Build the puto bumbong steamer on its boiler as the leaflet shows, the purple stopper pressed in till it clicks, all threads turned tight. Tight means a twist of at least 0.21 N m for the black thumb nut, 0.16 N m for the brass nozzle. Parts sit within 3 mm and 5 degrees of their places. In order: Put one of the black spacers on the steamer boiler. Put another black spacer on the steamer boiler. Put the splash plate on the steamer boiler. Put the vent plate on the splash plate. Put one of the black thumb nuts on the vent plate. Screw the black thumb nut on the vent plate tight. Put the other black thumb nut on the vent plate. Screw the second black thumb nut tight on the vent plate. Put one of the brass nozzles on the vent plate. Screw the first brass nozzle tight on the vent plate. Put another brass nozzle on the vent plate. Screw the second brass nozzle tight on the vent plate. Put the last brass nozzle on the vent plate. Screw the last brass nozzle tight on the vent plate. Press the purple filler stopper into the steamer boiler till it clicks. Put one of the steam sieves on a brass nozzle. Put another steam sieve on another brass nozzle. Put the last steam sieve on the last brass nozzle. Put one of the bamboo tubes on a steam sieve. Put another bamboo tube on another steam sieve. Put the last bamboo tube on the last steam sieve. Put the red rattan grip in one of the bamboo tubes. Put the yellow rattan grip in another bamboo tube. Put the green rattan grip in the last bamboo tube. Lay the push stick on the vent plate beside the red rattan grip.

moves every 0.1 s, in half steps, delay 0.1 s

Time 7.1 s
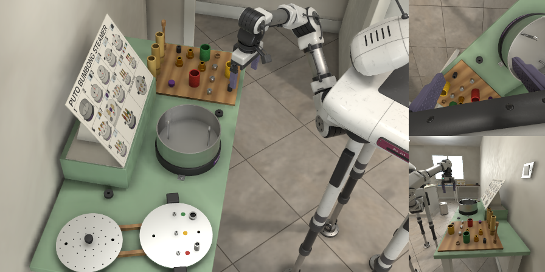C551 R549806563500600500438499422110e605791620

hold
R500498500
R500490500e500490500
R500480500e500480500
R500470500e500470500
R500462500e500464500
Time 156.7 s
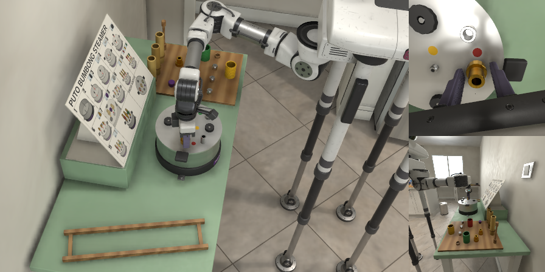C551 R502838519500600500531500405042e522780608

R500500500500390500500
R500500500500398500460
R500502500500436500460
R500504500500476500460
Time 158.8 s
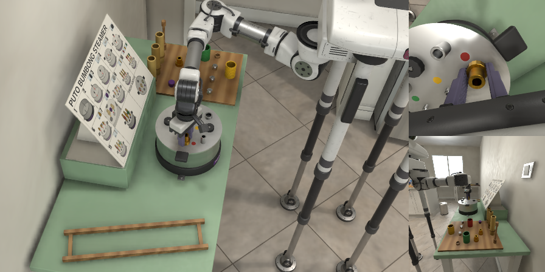C551 R502838519500600500425500434030e522778608

R501498497498610501500
R501498497498610501500e502496504
R501498497498610501500
R501498497498610501500
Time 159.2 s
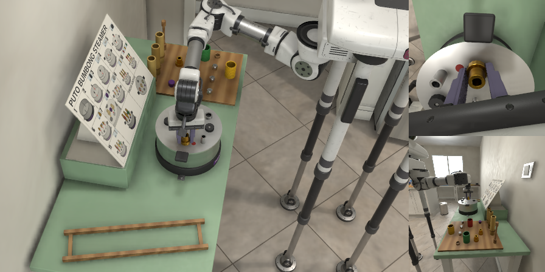C551 R502838519500600500400500510030e522776608

R501498497498610501500
R501498497498610501500
R501498497498610501500
R499498498500610500500
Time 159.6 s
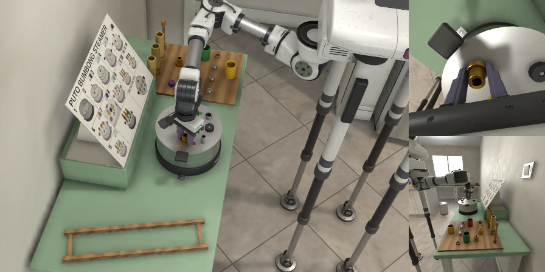C551 R502838519500600500439500579030e523773608

R499498498500610500500
R499498498498610501500e502490499
R499498498500610500500
R500498500500610500500
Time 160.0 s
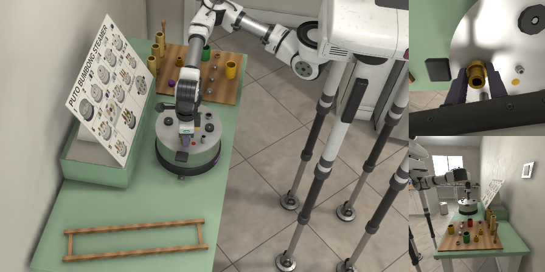C551 R502838519500600500516500599030e523770607

R500498500500610500500
R500498500500612500500
R500498500500612500500
R500498500500610500500e503484496
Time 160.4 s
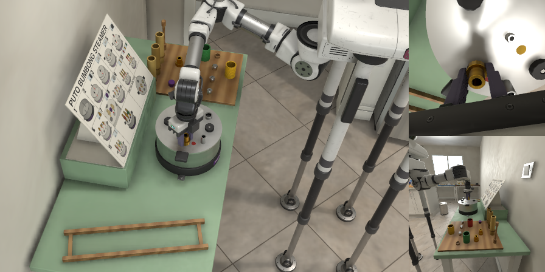C551 R502838519500600500584500555030e524766607

R500498500500602500511
R500498500500564500500
R500498500500524500500
hold
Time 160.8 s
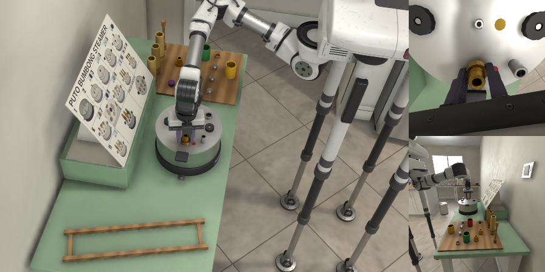C551 R502838519500600500600500509041e524764606

R500498500500492500500
R500500500500454500500
R500500500500416500500
R500500500500398500500
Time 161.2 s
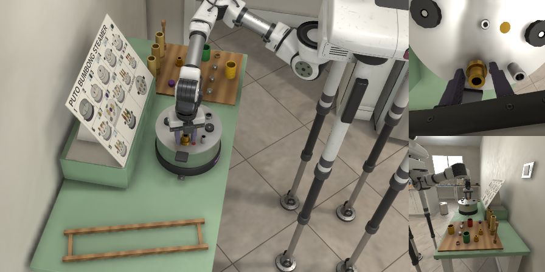C551 R502838519500600499592500540041e524765606

R500500500500394500500
R500500500500392500500
R500500500501392502500
R500500500501394502500e496522502
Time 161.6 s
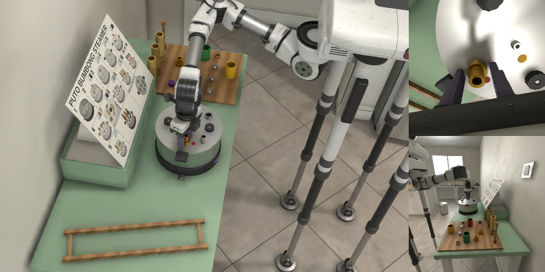C551 R502838519500600500536500593041e523769607

R500500500500394500500
R500500500500392500500
R500500500500392500500
R500500500500394500500
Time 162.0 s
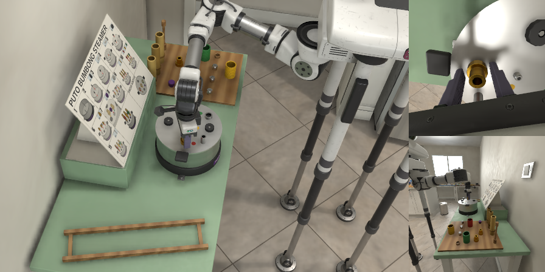C551 R502838519500600500458500591041e523773607

R500500500500394500500
R500500500500394500500
R500500500500392500500
R500500500500392500500
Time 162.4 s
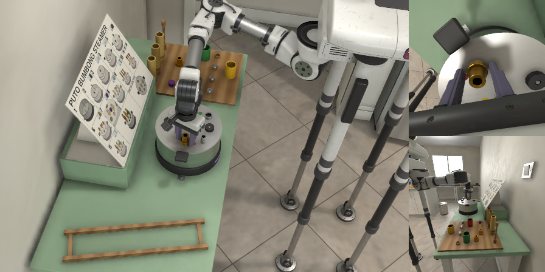C551 R502838519500600500406500534041e522775608

R500500500500394500500
R500500500500394500500
R500500500500392500500
R500500500500392500500e498518501
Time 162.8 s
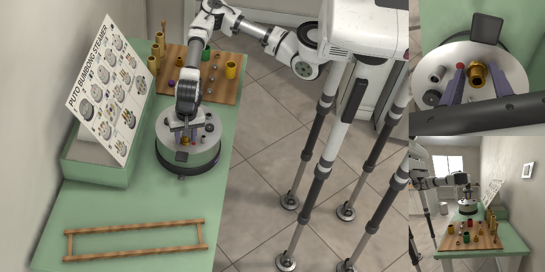C551 R502838519500600500410500456041e522777608

R500500500500400500460
R500502500500438500500
R500504500500478500500
hold
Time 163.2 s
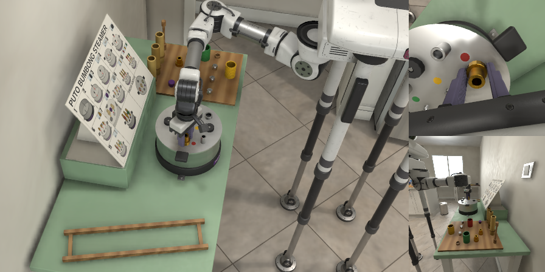C551 R502838519500600500441500419030e522779608

hold
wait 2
R500502500500542500500
R500502500500584500500
R500502500500602500500
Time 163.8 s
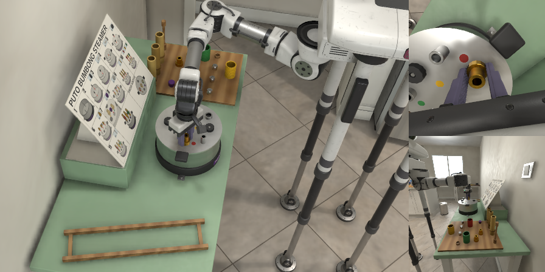C551 R502838519500600500420500440030e522778608

R500502500500602500500
R500502500500600500500
R500502500500600500500
R500502500500602500500
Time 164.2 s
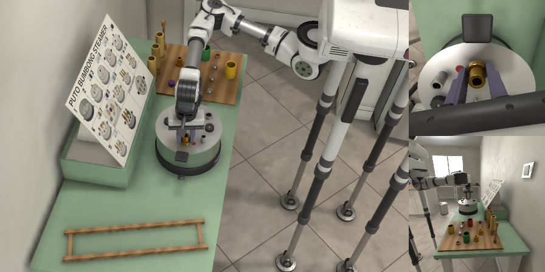C551 R502838519500600500401500512030e522776608

R500502500500602500500e501496502
R502502499500602500500
R502502499500602500500
R502502499500602500500
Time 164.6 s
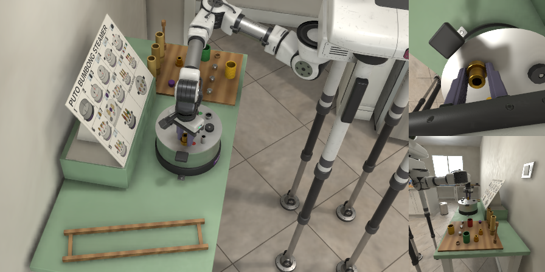C551 R502838519500600500436500576030e523774608

R502502499500594500500
R502502499498564501500
R502500499
hold
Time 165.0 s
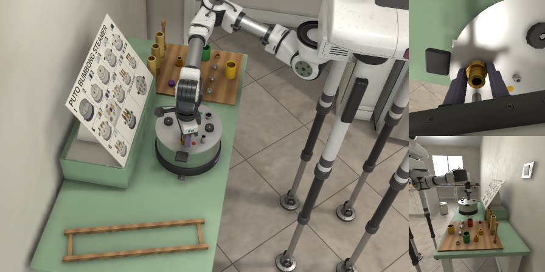C551 R502838519499600499475500597033e523772608

hold
R499500498499502498510
hold
hold
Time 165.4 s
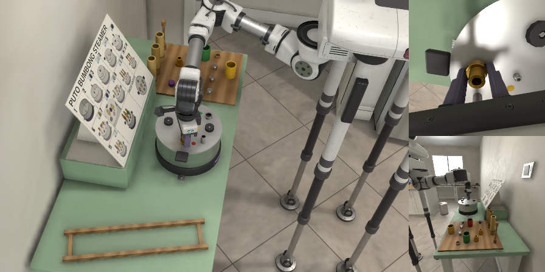C551 R502838519500600500476500597032e523772608

hold
hold
R500500500500500500500
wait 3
R500476500
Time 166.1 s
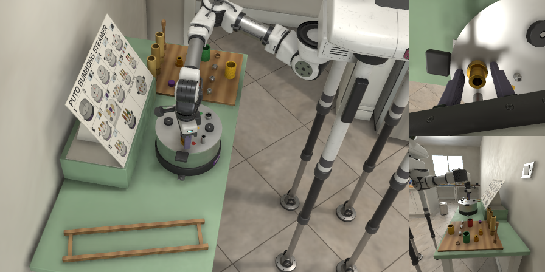C551 R502838519500600499476501597042e523772608

R501452502
R499442507501496502500
R499448516500490500500
R497466532502480499500
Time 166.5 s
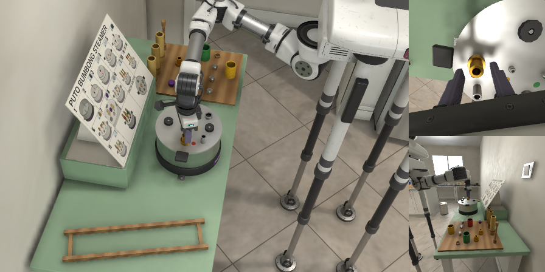C551 R502829520499600500474500596042e525767609

R496486548500468500500
R496500566500458500500e530522554
R494506578500450500500
R493510589500444500500
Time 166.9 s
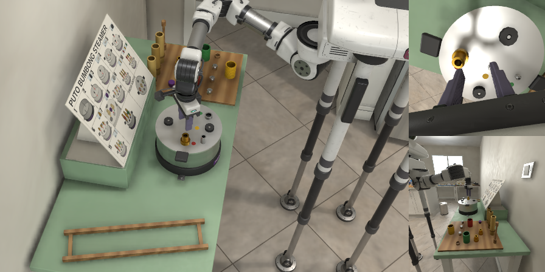C551 R501826532499600500450500586042e531770620

R494514596500438500500
R494516600500436500500
R492516601502436499500
R494516600502434499500
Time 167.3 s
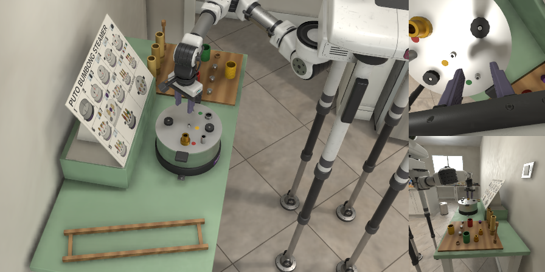C551 R500829553499600499417500555042e544776635

R494518600500434500500
R492518601500436500500
R492518601500436500500
R491520599501434502500
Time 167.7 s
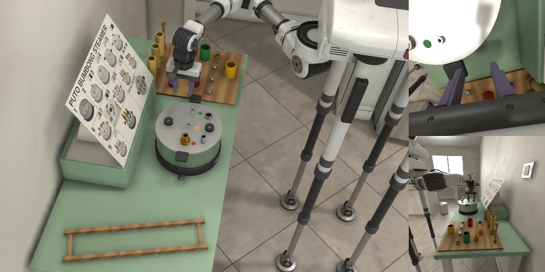C551 R498833575500600499401500510042e559781645

R494522600501434502500
R494524600502434499500
R494524600502436499500
R492524601501436502500
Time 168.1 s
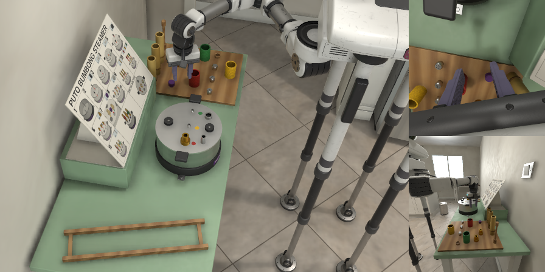C551 R497838597500600499407500462042e571785651

R492524601501434502500
R491524599502434499500
R493522598502436499500e530516508
R495522593500440500500
